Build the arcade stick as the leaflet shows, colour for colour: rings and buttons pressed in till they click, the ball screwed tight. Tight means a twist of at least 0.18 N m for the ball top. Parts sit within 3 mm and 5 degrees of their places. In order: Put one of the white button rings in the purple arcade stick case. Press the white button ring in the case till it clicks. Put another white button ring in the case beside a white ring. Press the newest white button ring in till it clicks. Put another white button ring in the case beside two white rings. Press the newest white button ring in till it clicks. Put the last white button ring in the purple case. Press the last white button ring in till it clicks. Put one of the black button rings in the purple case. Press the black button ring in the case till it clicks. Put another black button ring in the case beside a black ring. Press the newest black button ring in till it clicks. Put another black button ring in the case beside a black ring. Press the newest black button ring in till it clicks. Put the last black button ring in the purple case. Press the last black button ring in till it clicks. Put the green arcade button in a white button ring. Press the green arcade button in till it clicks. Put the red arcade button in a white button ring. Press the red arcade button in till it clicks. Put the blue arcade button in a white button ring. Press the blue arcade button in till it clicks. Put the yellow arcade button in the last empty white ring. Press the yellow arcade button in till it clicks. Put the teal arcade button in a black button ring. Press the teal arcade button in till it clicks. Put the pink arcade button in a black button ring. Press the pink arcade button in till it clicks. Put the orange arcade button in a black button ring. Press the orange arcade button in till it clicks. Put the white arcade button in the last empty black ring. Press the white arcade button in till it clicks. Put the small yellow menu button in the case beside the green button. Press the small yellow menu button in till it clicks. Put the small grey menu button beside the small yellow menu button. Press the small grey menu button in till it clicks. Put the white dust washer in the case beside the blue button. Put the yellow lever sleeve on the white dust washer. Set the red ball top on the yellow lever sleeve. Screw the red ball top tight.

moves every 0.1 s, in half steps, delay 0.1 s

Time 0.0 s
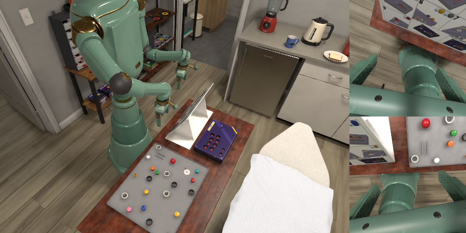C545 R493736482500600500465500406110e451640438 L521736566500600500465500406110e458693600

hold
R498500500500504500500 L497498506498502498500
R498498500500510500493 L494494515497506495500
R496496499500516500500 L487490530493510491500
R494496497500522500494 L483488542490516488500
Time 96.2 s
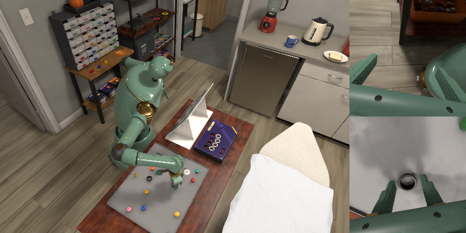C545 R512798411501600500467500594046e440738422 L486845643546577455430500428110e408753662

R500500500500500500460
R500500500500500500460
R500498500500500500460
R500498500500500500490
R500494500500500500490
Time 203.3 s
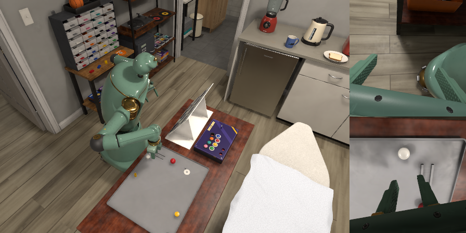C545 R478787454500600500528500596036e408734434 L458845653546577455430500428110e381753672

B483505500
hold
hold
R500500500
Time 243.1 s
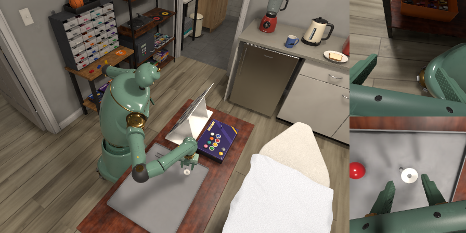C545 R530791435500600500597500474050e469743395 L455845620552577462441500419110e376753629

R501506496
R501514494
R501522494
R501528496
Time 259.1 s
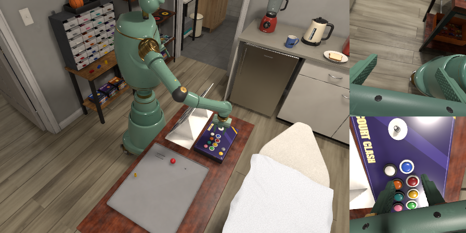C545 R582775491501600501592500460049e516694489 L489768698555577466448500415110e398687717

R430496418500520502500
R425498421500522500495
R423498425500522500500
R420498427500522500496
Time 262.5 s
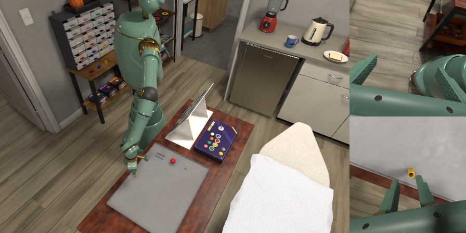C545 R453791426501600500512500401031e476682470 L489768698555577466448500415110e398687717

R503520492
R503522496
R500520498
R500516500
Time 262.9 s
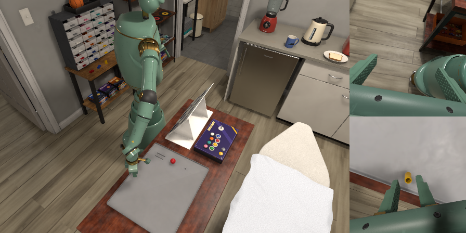C545 R454795425501600500512500401031e474688471 L489768698555577466448500415110e398687717

R500510500
R500506498500502500500
hold
hold
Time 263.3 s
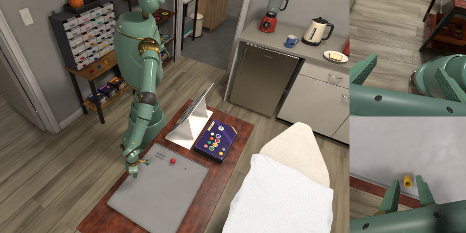C545 R454798425501600500511500401031e473691472 L489768698555577466448500415110e398687717

hold
R500500500500500500469
hold
hold
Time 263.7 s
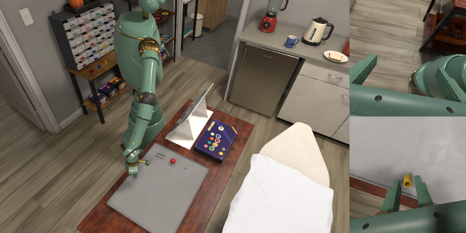C545 R454798425501600500511500401012e473692472 L489768698555577466448500415110e398687717

hold
R500496502
R500488502
R502476500
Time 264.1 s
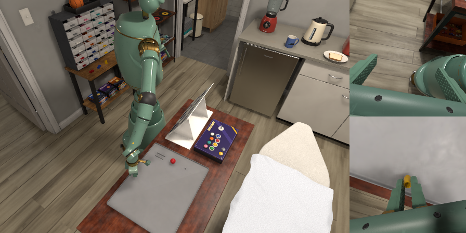C545 R454797425501600500511500401013e473691472 L489768698555577467448500415110e398687717

R502462500
R500458500
R500460500
R500472500
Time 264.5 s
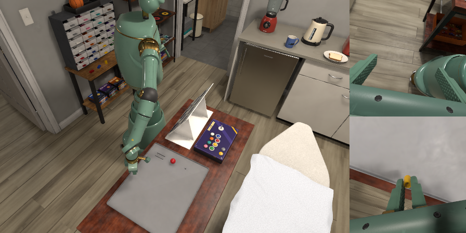C545 R454790425501600500511500401013e475683470 L489768698555577467448500415110e398687717

R500486500
hold
hold
hold
R513492496500498500500
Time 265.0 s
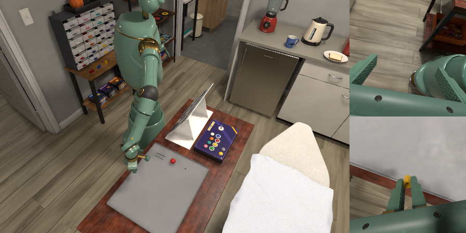C545 R454787425501600500511500401013e476679469 L489768698555577467448500415110e398687717

R530484493
R552476492
R570472495500498500500
R587468498500496500500
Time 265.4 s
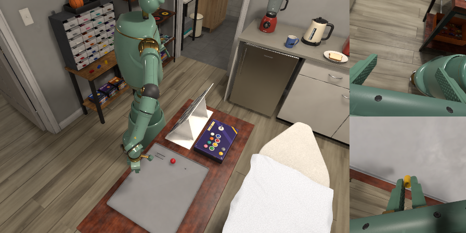C545 R460784424501600500512500401013e478675469 L489768698555577467448500415110e398687717

R598468505500496500500
R603470514500496500500
R604474521500494500500
R603478526500494500500
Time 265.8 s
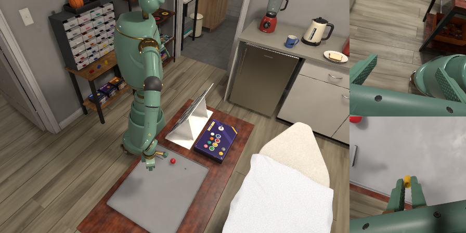C545 R481777425500600500515500401013e481664468 L489768698555577467448500415110e398687717

R601480530500494500500
R602482536502494500500e509480506
R601484542502494498500
R598486544500494498500
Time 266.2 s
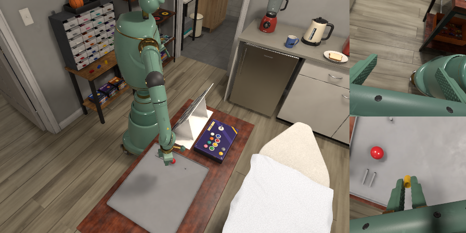C545 R503773431500600500520500402013e484659469 L489768698555577467448500415110e398687717

R596488548500494500500
R595488551500494500500
R594492555500492500500
R592494557500492500500
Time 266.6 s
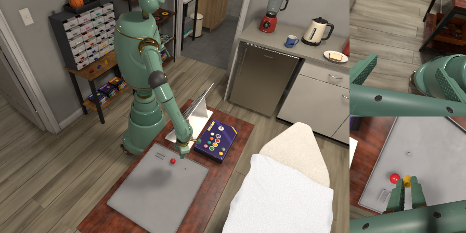C545 R524770442500600500524500403013e488659470 L489768698555577467448500415110e398687717

R592494559500494500500
R590494561500494498500
R589496563498494498500e501588508
R587498564498494498500e520590517
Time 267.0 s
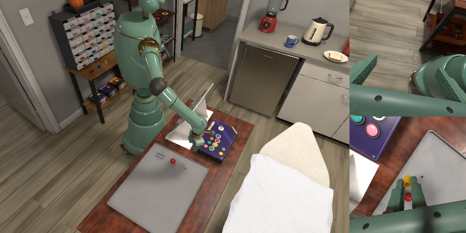C545 R543768455500600501529501404013e488670470 L489768698555577467448500415110e398687717

R586498568498492500500
R582500572500492500500
R581502574500494500500
R577504577498494500500
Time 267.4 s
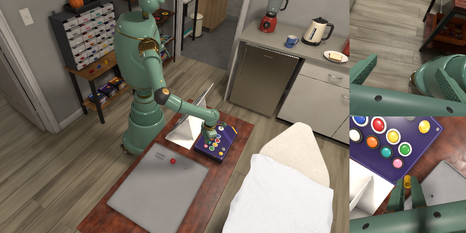C545 R562768469500600501534501406013e494688475 L489768698555577467448500415110e398687717

R574504581498494498500
R570504584500494498500
R565506587500494500500
R561508591
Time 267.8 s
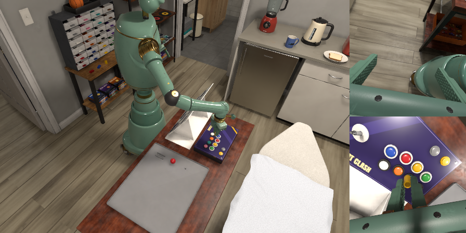C545 R578769487500600501538501407013e508697485 L489768698555577467448500415110e398687717

R554510592500496498500
R543510586500496498500
R531508574
R520508554500498500500e524500526
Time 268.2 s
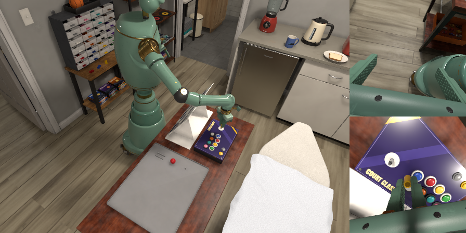C545 R590771506500600500541500409013e519701497 L489768698555577467448500415110e398687717

R510506536e516496515
R503502519
hold
hold
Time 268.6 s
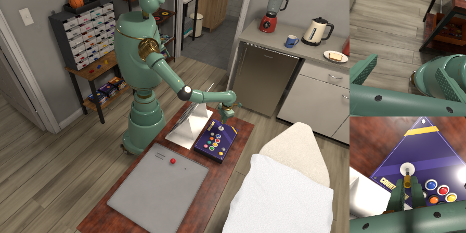C545 R593772515500600500542500409013e523701501 L489768698555577466448500415110e398687717

hold
R500510500
R500520500
R500522500
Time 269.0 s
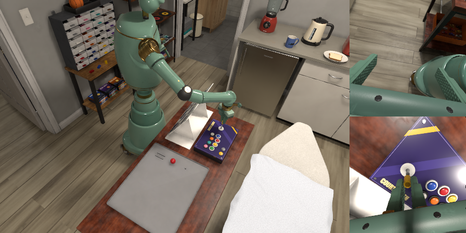C545 R593774515500600500542500409013e523702502 L489768698555577467448500415110e398687717

R500516500
R500512500
R500512500
R500516500
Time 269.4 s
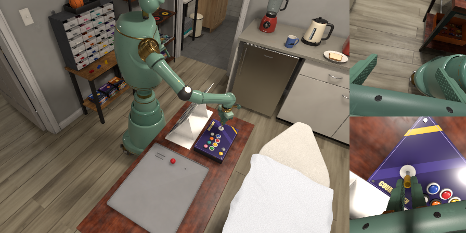C545 R593777515500600500542500409013e524703503 L489768698555577466448500415110e398687717

R500518500
R500518500
R498524500
R500530500
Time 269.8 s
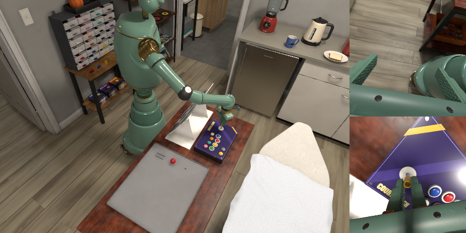C545 R593781515500600500542500409013e524705505 L489768698555577466448500415110e398687717

R500524500
R500522500
R502516500
hold
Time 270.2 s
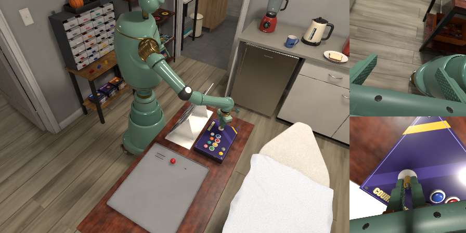C545 R593785514500600500542500409013e524707508 L489768698555577466448500415110e398687717

hold
hold
R502504500500500500514
R502504500500500500511
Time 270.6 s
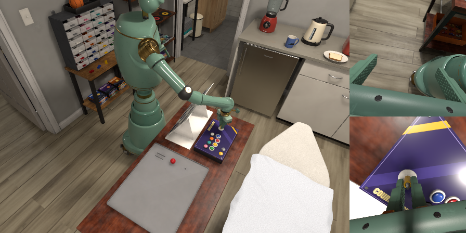C545 R593785514500600500542500409014e524707508 L489768698555577466448500415110e398687717

hold
hold
hold
R500498500
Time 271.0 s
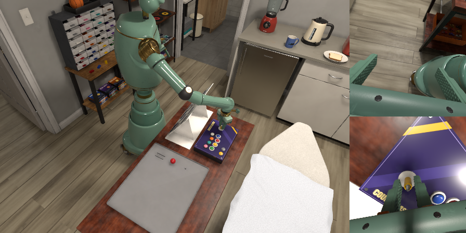C545 R593786515500600500542500409024e525707509 L489768698555577467448500415110e398687717

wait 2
R500484500
R498468498500498500500
R497460479500496500500
R492462458500490500500
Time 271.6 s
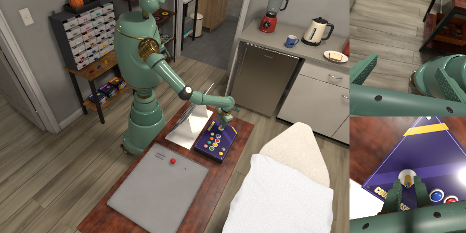C545 R593782514500600500542500409024e524706506 L489768698555577466448500415110e398687717

R478468434500482500500
R463478415500476500506
R451486411502472500500
R445490414502470500512
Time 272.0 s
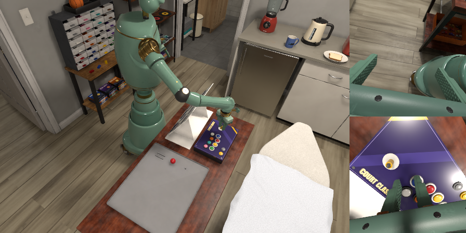C545 R588776501500600500553500415030e518701496 L489768698555577466448500415110e398687717

R438494417500466502500
R433496423500464502508
R430498428500464500500
R429502434500466500500
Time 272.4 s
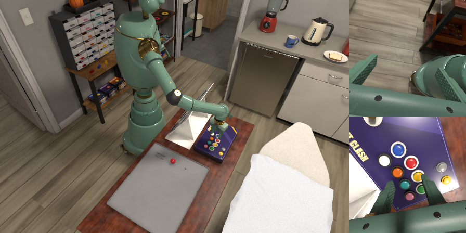C545 R575774483500600500572500431050e507695484 L489768698555577466448500415110e398687717

R427504438500464500500
R427506440502464502500
R424508443502464502500
R423510447500466500500
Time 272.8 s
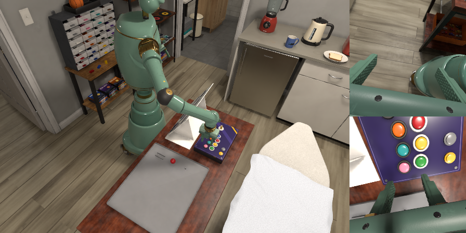C545 R560775469500600500588500453050e495687475 L489768698555577466448500415110e398687717

R419510449500464500500
R415512450500464500500
R410516453500464502500
R409520459502466502500
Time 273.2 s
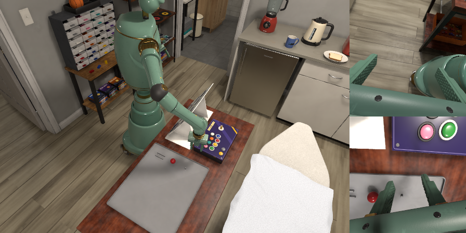C545 R542778458501600500598499478050e488676470 L489768698555577466448500415110e398687717

R406522465502468500500
R407524471500472500500
R414526480500476500500
R427524488500480500500
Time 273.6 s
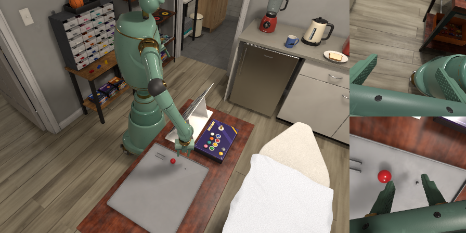C545 R522783450500600500600500502050e486668469 L489768698555577466448500415110e398687717

R446518496500486502500
R466512499500492502500
R482506501
R494502501
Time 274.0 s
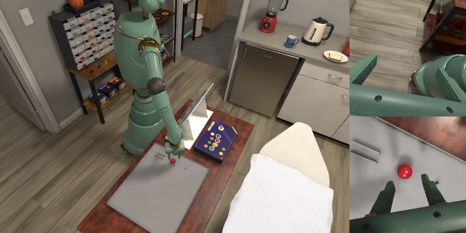C545 R510788449500600500599500514050e485668469 L489768698555577467448500415110e398687717

hold
hold
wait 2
R500500502
hold
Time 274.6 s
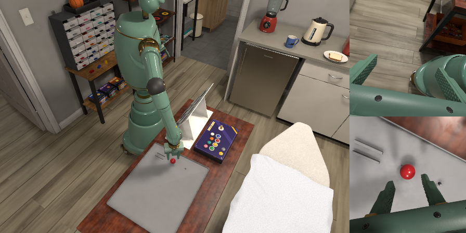C545 R510788449500600500599500514050e485668469 L489768698555577466448500415110e398687717

hold
hold
R502508502
R501518506
R499526506
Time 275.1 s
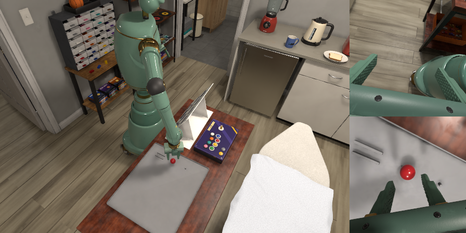C545 R510789449500600500599500514050e485668469 L489768698555577466448500415110e398687717

R499530504
R500532502
R500530500
R500524500
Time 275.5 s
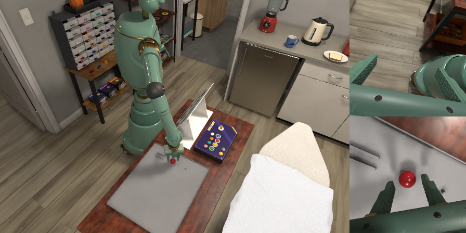C545 R510795450499600500599501514050e484675469 L489768698555577466448500415110e398687717

R500514500
R500506500
R500504500
hold
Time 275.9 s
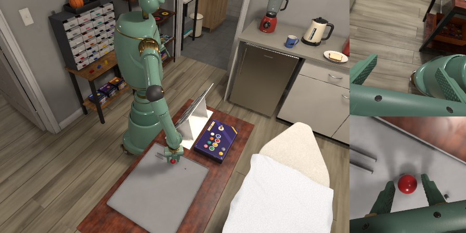C545 R510799450500600500599500514050e483679470 L489768698555577466448500415110e398687717

hold
R500498500500500500460
R500498500500500500460
R498498500500500500460
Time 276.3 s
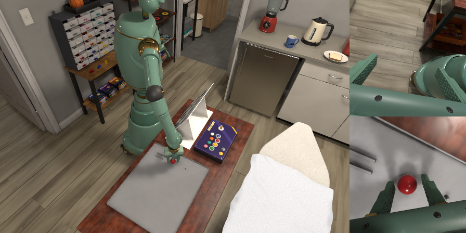C545 R510799450500600500599500514037e483680470 L489768698555577466448500415110e398687717

R500500500500500500490
R500498500500500500490
R500492500500500500490
R500484500
R500470502
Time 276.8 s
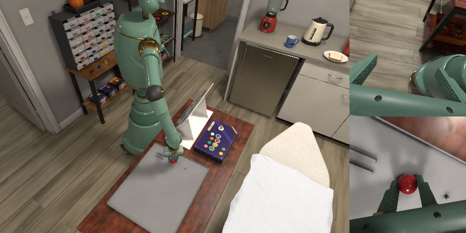C545 R510798450499600500599501514033e483679470 L489768698555577467448500415110e398687717

R500460502
R500458500
R500464500
R500480502
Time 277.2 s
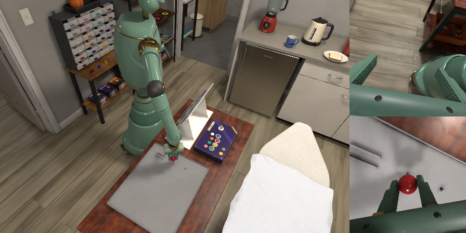C545 R510791450500600500599500514033e485670469 L489768698555577467448500415110e398687717

R500494502
hold
hold
R513492494500498500500
